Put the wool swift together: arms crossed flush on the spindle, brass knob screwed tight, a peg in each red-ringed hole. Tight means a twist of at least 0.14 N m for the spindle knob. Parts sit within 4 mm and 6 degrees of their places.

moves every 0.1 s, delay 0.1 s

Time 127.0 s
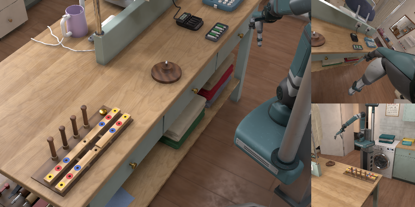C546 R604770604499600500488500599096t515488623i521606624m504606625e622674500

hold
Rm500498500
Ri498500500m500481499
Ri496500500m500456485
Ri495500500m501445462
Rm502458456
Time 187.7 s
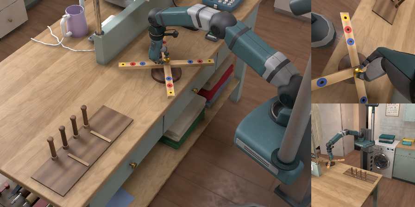C546 R513822629551580532432560458006t515531625i516559626m506544574e563735568

R499501512500556500500t501509498i501492498
R501501512500558500500m500500497
R504501512500559500500i501491498
R507502511500559500500
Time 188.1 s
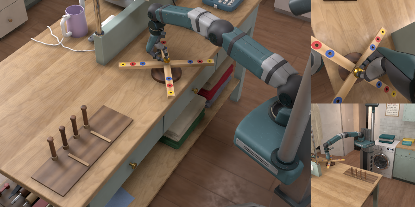C546 R513821631559580485423560519003t514534624i516560626m506544571e564746572

R509502510500558500500t502505499m500500499
R510502508500558500500
R511503505500558500500
R513503503500559500500
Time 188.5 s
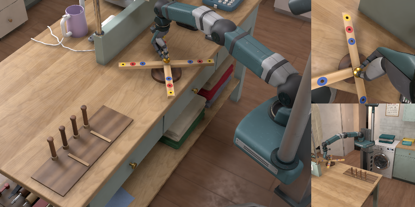C546 R514822634529580448461560570003t515534624i516560626m506544570e568743575

R513502500500559500500
R513502497500559500500
R512502495500558500500
R510502492499558500500
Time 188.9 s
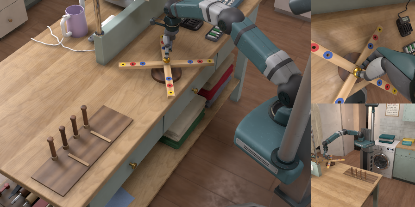C546 R517822634481580443524560577003t516534624i516560626m506544570e573730574

R508502491499558500500
R507502489499558500500
R504502487499558500500
R502502487499558500500
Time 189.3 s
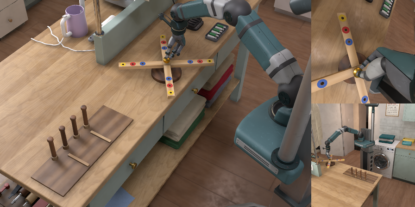C546 R519822633445580474572560535003t516534624i516560626m506544570e575720570

R499502487499558500500
R497502487499559500500
R495502489499555500500t501502499i501495498
R494501491500547500500t500501500i500500501
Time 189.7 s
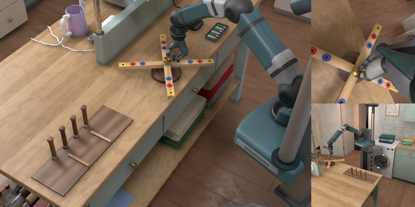C546 R519822630443580521575560473003t516534624i516560626m506544570e574715566

R495500494500534500500t500498500i500502500
R497499496500517500500t500496500i500504499
R498499498t499490500i499510498m500500501
R499498500t499490500i499510498m500500502
